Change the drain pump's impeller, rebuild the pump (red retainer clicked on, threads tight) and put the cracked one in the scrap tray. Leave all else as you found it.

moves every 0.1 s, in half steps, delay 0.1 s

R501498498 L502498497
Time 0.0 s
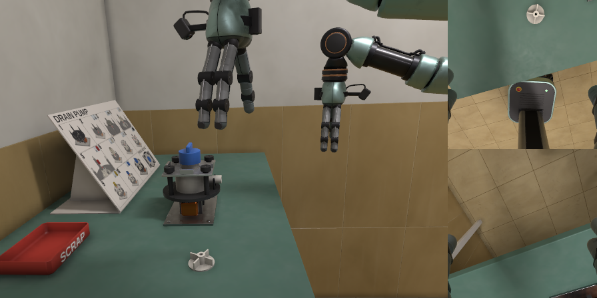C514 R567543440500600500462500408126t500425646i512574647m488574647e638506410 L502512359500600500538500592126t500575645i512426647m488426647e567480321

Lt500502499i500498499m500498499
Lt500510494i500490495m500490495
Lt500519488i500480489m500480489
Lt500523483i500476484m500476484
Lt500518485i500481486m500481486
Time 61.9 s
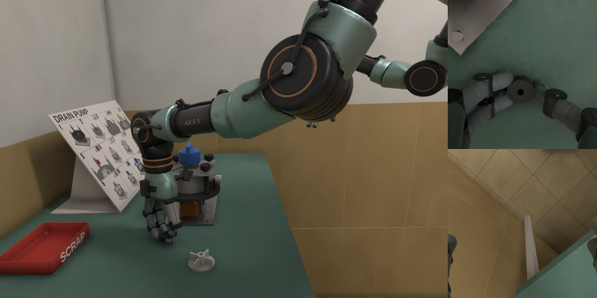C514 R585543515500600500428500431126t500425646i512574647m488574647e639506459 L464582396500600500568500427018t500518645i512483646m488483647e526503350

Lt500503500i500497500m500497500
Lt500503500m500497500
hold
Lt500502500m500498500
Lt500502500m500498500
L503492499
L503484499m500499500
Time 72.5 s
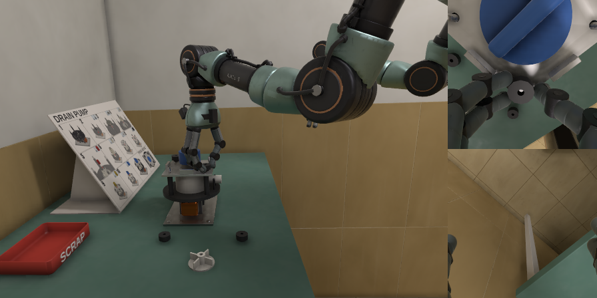C514 R585543515500600500428500431126t500425646i512574647m488574647e638506460 L486551421500600499573501568020t500519646i512482647m488482646e541507365

Lt500492497i500505498m500504498
Lt500487495i500509497m500507497
Lt500489496i500507498m500506498
L501496498500488500500t500489496i500508498m500507498
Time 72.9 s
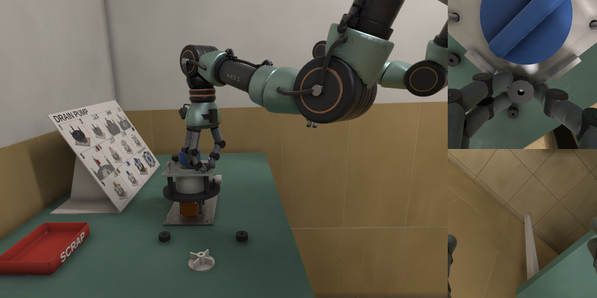C514 R585543515500600500428500431126t500425646i512574647m488574647e638506460 L486551421500600499573501568018t500518645i512483646m488483646e541507365

L499492497500466500500
L499488497500450500500i500508497
L501482498500446500500
L500476493500462500500
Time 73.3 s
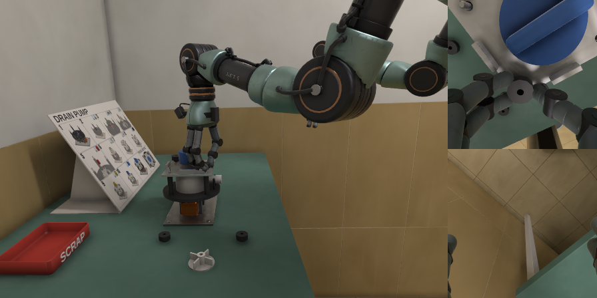C514 R585543515500600500428500431126t500425646i512574647m488574647e638506460 L486550421500600499556501583017t500517645i512483646m488484646e541507365

L495476481500490500500
L490486463500510500500
L482498442500522500500
L476508424500528500500
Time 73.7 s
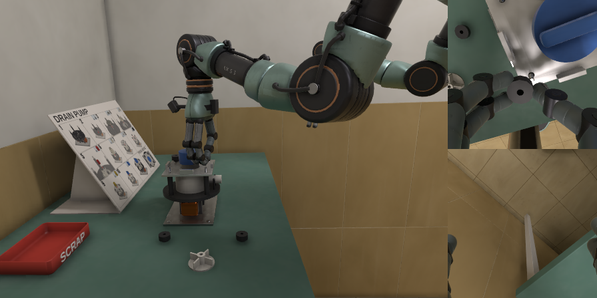C514 R585543515500600500428500431126t500425646i512574647m488574647e638506460 L485546417500600499545501589017t500517645i512483646m488484646e538507361

L474518416500530500500
L477534420500532500500
L482552442500530500500
L491574466500524500500
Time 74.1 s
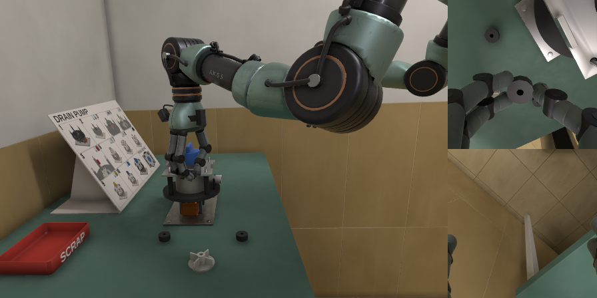C514 R585543515500600500428500431126t500425646i512574647m488574647e639506460 L479550400500600499564501577017t500517645i512483646m488484646e533506343

L500592486500516500500
L502594497t500489496i500509497m500508497
L503588499t500487496i500510497m500509497
L503574499t500486494i500511496m500510496
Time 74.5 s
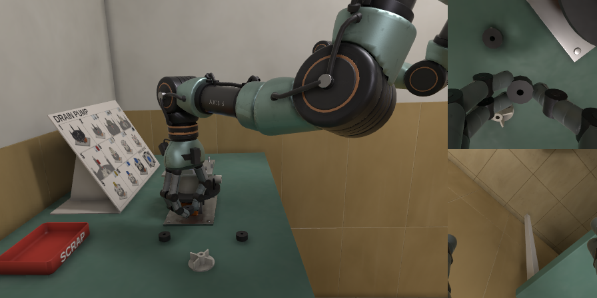C514 R585543515500600500428500431126t500425646i512574647m488574647e638506460 L478569395500600499573501568017t500517645i512483646m488484646e536507342

L501552498t500485494i500512496m500511496
L501530498t500486494
L502512501
hold
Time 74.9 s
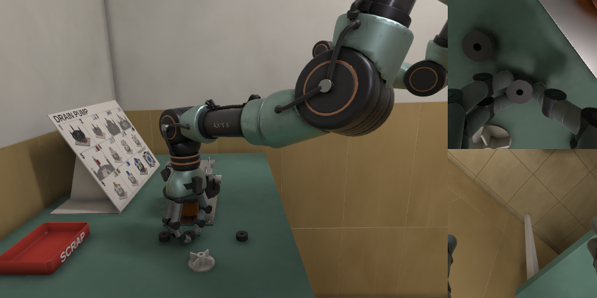C514 R585543515500600500428500431126t500425646i512574647m488574647e638506460 L478582395500600499573501568016t500517645i512483646m488484646e537507345

hold
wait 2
Lt500489496i500510497m500508497
L501498498t500496499i500503499m500503499
Lt500501500i500499500m500499500
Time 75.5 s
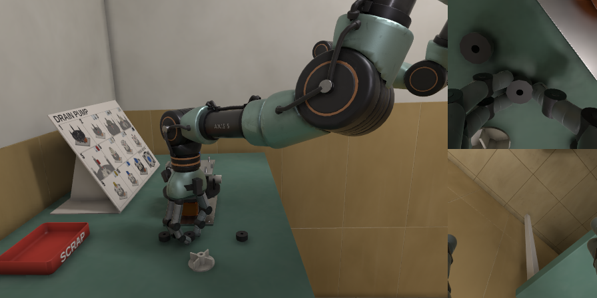C514 R585543515500600500428500431126t500425646i512574647m488574647e638506460 L478583396500600499573501568016t500517645i512483646m488484646e537507345

Lt500502500i500498500m500498500
Lt500503500i500497500m500497500
hold
Li500498500m500498500
Lt500502500
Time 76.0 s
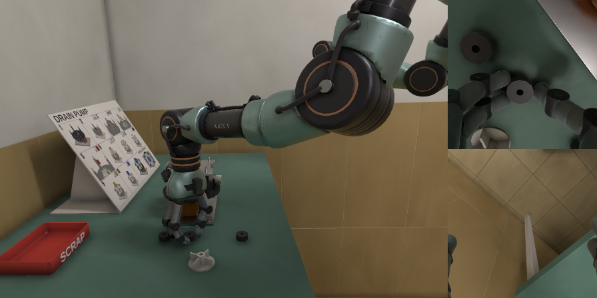C514 R585543515500600500428500431126t500425646i512574647m488574647e638506460 L478582396500600499573501568023t500520645i512480647m488480646e537507345

Lm500500499
L501492498m500501500
L501482498
L503460499t500501500m500499501
L503436499
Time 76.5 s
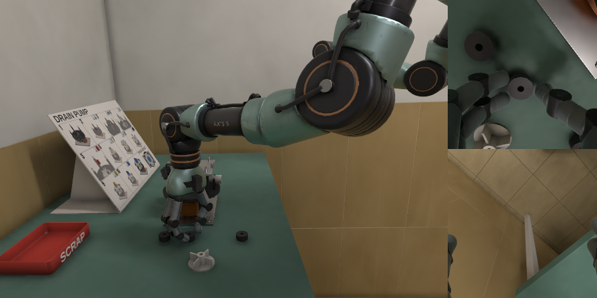C514 R585543515500600500428500431126t500425646i512574647m488574647e638506460 L478580395500600499573501568025t500521645i512479647m488480646e537507345

L501408498
L500394500m500499500
L497394505
L490410513
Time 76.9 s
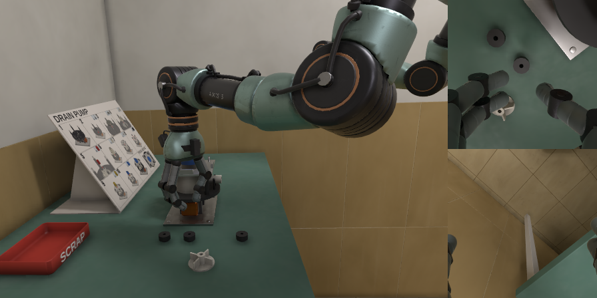C514 R585543515500600500428500431126t500425646i512574647m488574647e638506460 L478560396499600499573501568026t500522645i512479647m488479647e535506340

L472434534
L455462557
L440476578
L434482588
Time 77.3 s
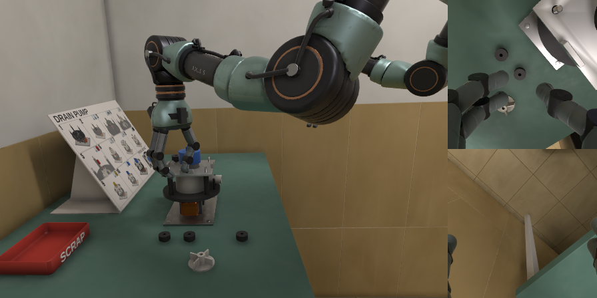C514 R585543515500600500428500431126t500425646i512574647m488574647e638506460 L470548405500600499573501568026t500522645i512479647m488479646e527503349

L433482590
L438484589
L458486594
L485490601
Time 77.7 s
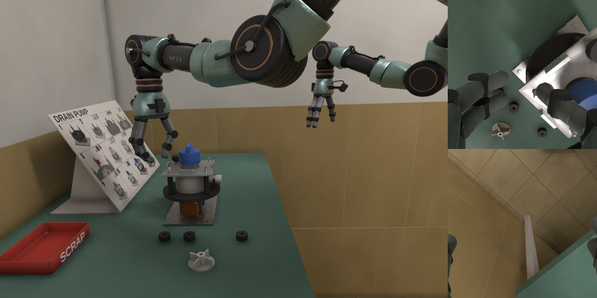C514 R585543515500600500428500431126t500425646i512574647m488574647e638506459 L455545425501600499573500568026t500522645i512479647m488479646e517492372

L516494588
L537496565
L548506537
L549516509
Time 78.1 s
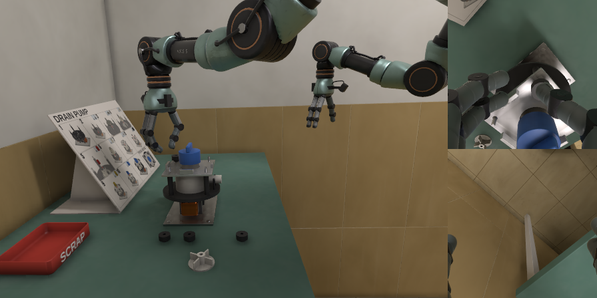C514 R585543515500600500428500431126t500425646i512574647m488574647e639506459 L459544443500600499573501568026t500522645i512479647m488479646e517482388

L535530496
L514536497
L504526498
L500508500
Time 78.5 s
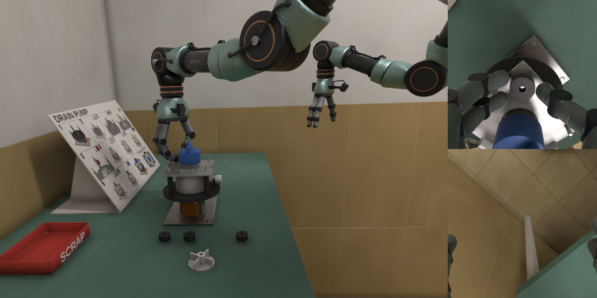C514 R585543515500600500428500431126t500425646i512574647m488574647e639506459 L465551443500600499573501568026t500522645i512479647m488479646e522487388

hold
Lm500498501
hold
Lm500498501
Lm500497501
L501500494
hold
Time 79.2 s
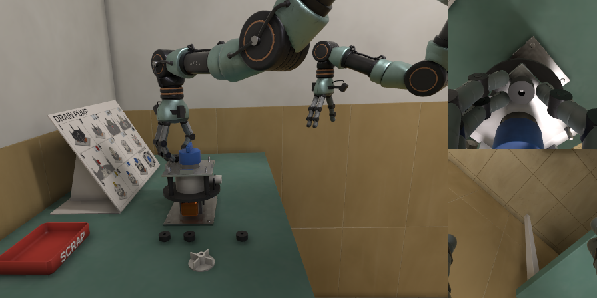C514 R585543515500600500428500431126t500425646i512574647m488574647e639506459 L465551444500600499573501568026t500522645i512479647m488480646e522487388

hold
Lt500497500i500503500m500502500
Lt500496500i500505500m500504500
Lt500496500m500504500
L501498498t500501500i500505500m500504500
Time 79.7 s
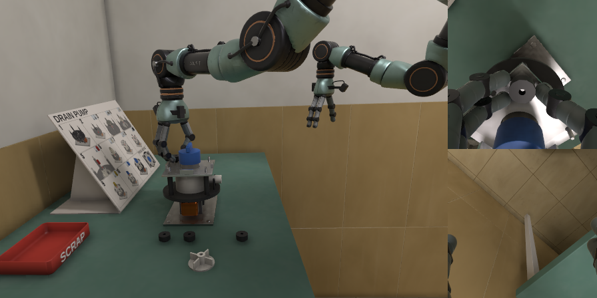C514 R585543515500600500428500431126t500425646i512574647m488574647e639506459 L465551443500600499573501568022t500520645i512481647m488482646e522487388

Li500505500m500504500
Li500500499m500505500
Li500499500m500505500
Lt500498499i500502499m500501499
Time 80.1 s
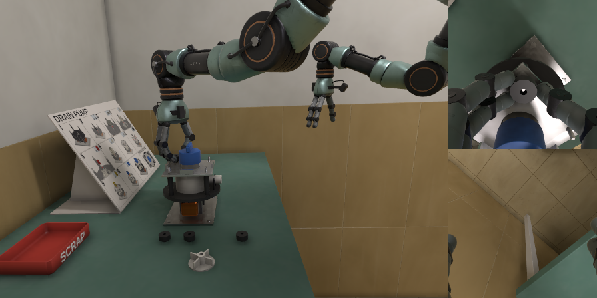C514 R585543515500600500428500431126t500425646i512574647m488574647e639506459 L465551443500600499573501568020t500522646i512485647m488486647e522487388

Lt500491497i500507498m500504498
Lt500490497i500509498m500506498
L501496498500498500500t500492498i500507498m500506498
L501494498500480500500t500491497i500508497m500507497
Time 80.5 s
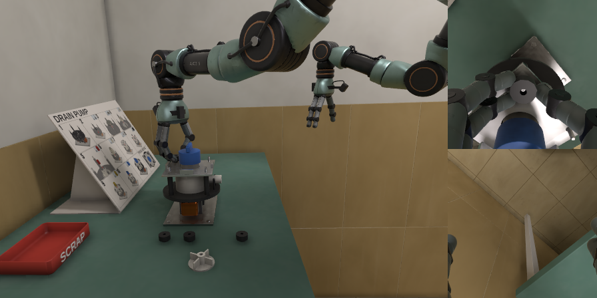C514 R585543515500600500428500431126t500425646i512574647m488574647e639506459 L465551443500600499573501568017t500520645i512485646m488486646e522487388

L501492498500458500500t500490497i500509497m500508497
L501484498502448501500
L501478498502448501500t500489496i500509497m500508497
L489472498500470500500
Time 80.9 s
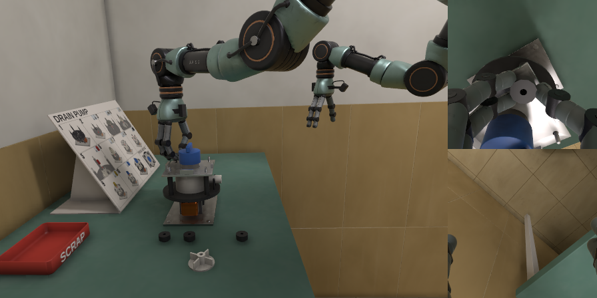C514 R585543515500600500428500431126t500425646i512574647m488574647e639506459 L465550443500600499553501585017t500520645i512486646m488487646e522487388

L474468496500496500500t500488496
L460476485500512500500i500510497m500509497
L454490467500516500500i500510496
L461496438500520500500i500511496
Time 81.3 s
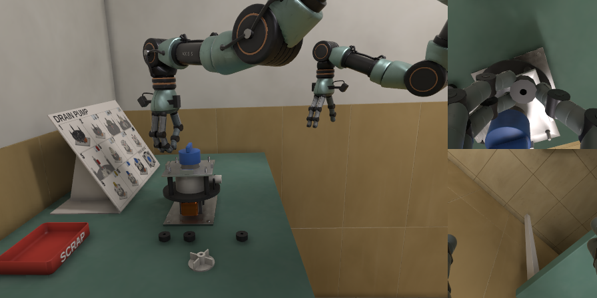C514 R585543515500600500428500431126t500425646i512574647m488574647e639506459 L459544442500600499545501589016t500520645i512486647m488487646e518484388

L471498409500522500500t500488495m500509496
L483504391500524500500t500487495
L488510382500526500500m500510496
L492516387500526500500t500485495i500513495m500511496
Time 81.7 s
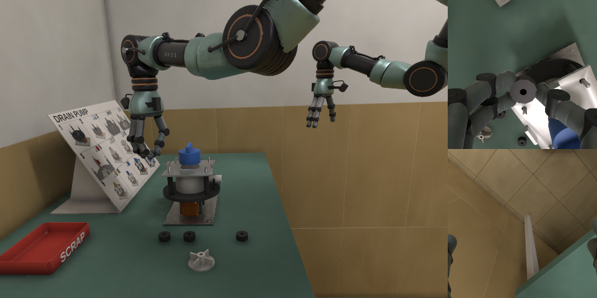C514 R585543515500600500428500431126t500425646i512574647m488574647e639506459 L452545424500600499559501581016t500520645i512486647m488487646e515489375

L493520394500524500500
L495536410500518500500
L497556432500510500500
L500580462
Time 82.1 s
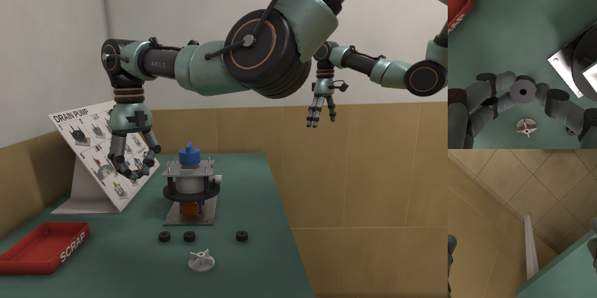C514 R585543515500600500428500431126t500425646i512574647m488574647e639506460 L450550402499600500572501569016t500520645i512486647m488487646e515495354

L501598484
L502598497500500500500
L503590499
L503572499
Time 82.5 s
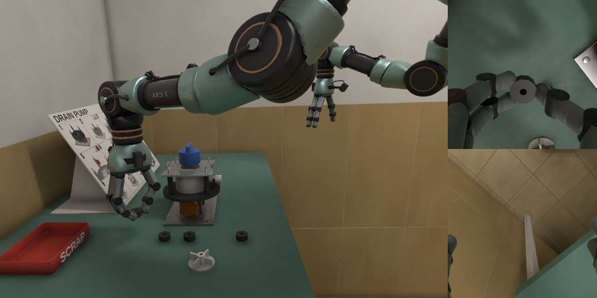C514 R585543515500600500428500431126t500425646i512574647m488574647e638506460 L450571396500600499574500568016t500520645i512486647m488487646e516495355

L503546499
L503522499
hold
hold
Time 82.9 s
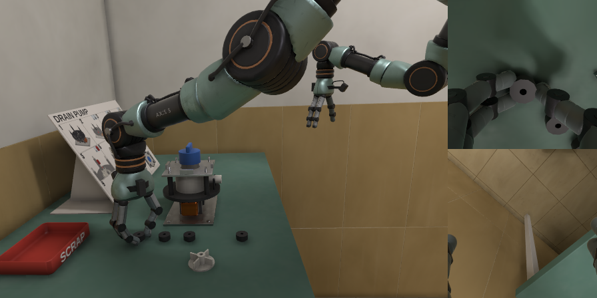C514 R585543515500600500428500431126t500425646i512574647m488574647e639506459 L450583396500600500574500568016t500520645i512486646m488487646e514493361

hold
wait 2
Lt500492497i500507497m500506498
Lt500499500i500501500m500501500
Lt500501500i500499500m500499500
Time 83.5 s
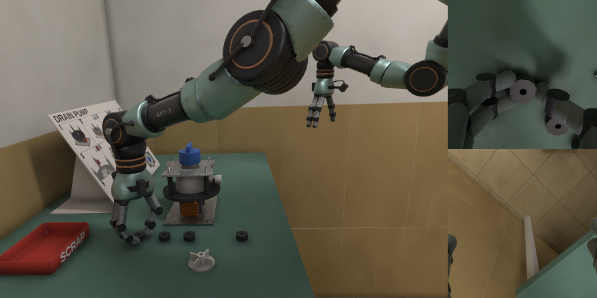C514 R585543515500600500428500431126t500425646i512574647m488574647e639506459 L450583396500600500574501568016t500520645i512486646m488487646e515493361

Lt500503500i500497500m500497500
Lt500504500i500496500m500496500
Lt500507500i500490500m500490500
Lt500517500i500480500m500479500
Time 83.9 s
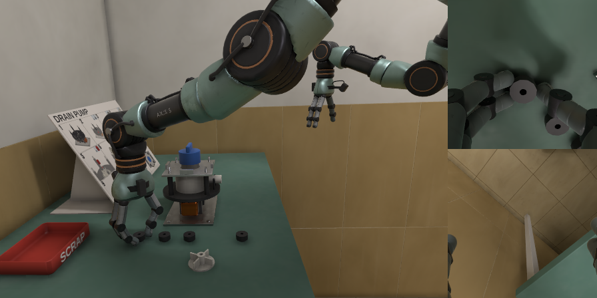C514 R585543515500600500428500431126t500425646i512574647m488574647e639506459 L450582396500600500574501568021t500522645i512483647m488484647e515493361

Lt500528499i500470498m500468498
Lt500528498i500471497m500469497
Lt500509500i500479498m500476497
Lt500497500i500498500m500497500
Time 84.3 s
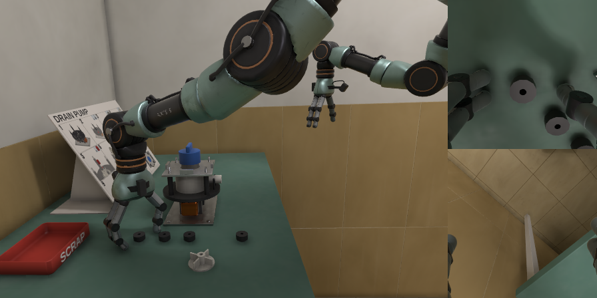C514 R585543515500600500428500431126t500425646i512574647m488574647e639506459 L450583396500600499573501568074t500547645i512457646m488456646e515494361

Lt500492501i500506502m500507502
Li500509501m500510502
Li500506501m500507501
Lt500503500i500501500m500501500
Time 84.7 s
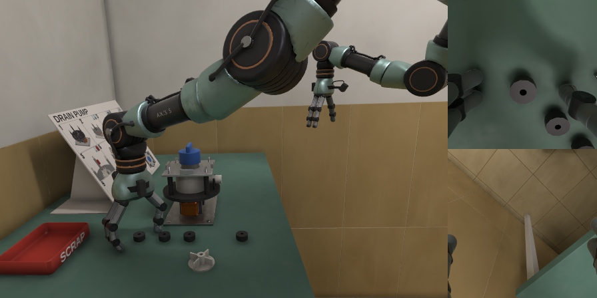C514 R585543515500600500428500431126t500425646i512574647m488574647e639506459 L450583396500600500574501568072t500544645i512455646m488454646e515494361

Lt500496500i500505500m500505500
Lt500486499i500512500m500512500
Lt500482498i500514499m500515499
L503496499t500503500i500497500m500498500
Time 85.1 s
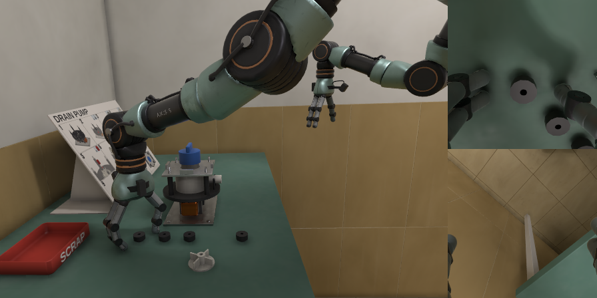C514 R585543515500600500428500431126t500425646i512574647m488574647e639506459 L450583396500600499573501568056t500537645i512464646m488463646e515493361

L503490499
L504474498
L502452497
L501428498500506500500
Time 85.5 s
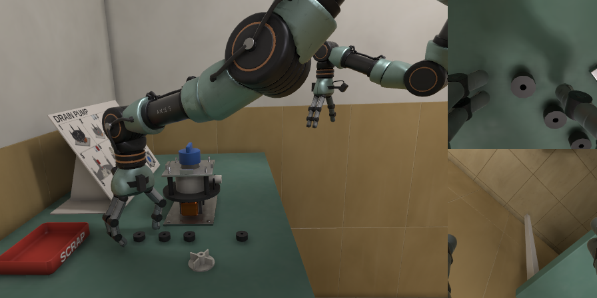C514 R585543515500600500428500431126t500425646i512574647m488574647e639506459 L450579396500600499573501568066t500542645i512459646m488459646e515494359

L501404498500514500500
L503390499500526500500
L504388500498538499500
L510398511499544497500
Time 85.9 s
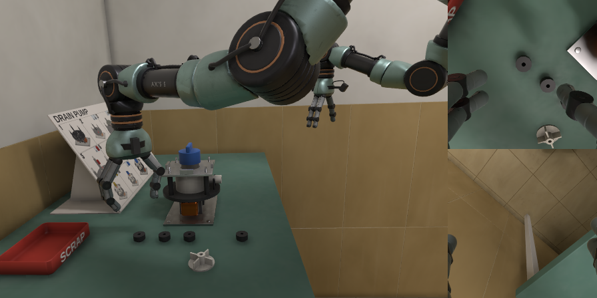C514 R585543515500600500428500431126t500425646i512574647m488574647e639506459 L450558396499600500583501556067t500543645i512458646m488459646e516496351

L522416530501542498500
L539438550500540500500
L555456571498544499500
L562468586498546499500
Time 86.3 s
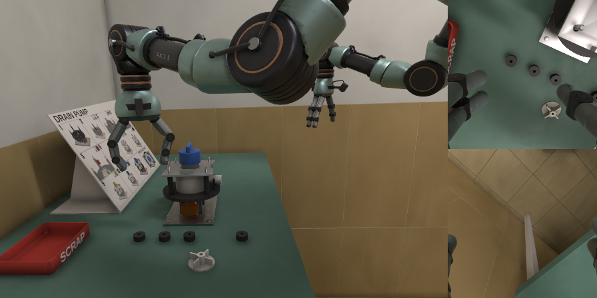C514 R585543515500600500428500431126t500425646i512574647m488574647e638506460 L456542404499600500596501527067t500543645i512458646m488458646e516496352

L568470591500548500500
L565474585500538500500
L559482576500520500500
L544502558
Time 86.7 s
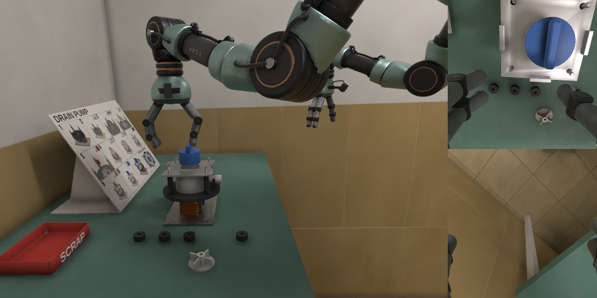C514 R585543515500600500428500431126t500425646i512574647m488574647e638506460 L470536424499600500600501496067t500543645i512458646m488458646e524498368

L529530537
L516546519
L507548507
L503534499
